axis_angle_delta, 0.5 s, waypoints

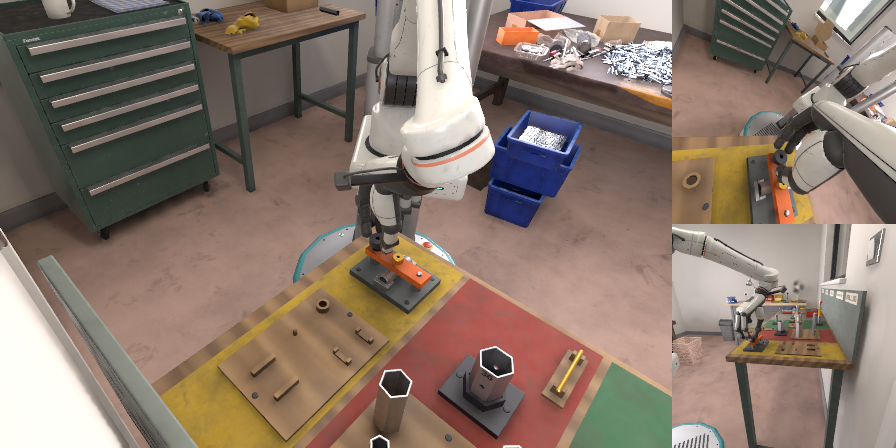R 545 -11 75, 0 0 -100, -94 -34 0, 26, tips 12 44 174, 36 89 177, 8 94 177, -14 59 80, -31 59 72. Base. Camera 1096 -1 556, -76 -12 -64, -17 99 2

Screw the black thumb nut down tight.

position: -0.1 0.0 -0.4; rotation: -0.05 0.03 1.00 11.4; gripper: 2.3; thumb: 1.0 0.1 0.2; index: -0.2 -0.3 0.1; middle: 0.1 -0.7 0.1; ring: 0.0 -0.2 1.4; little: 0.1 -0.4 1.3
base: 0.0 0.0 0.0
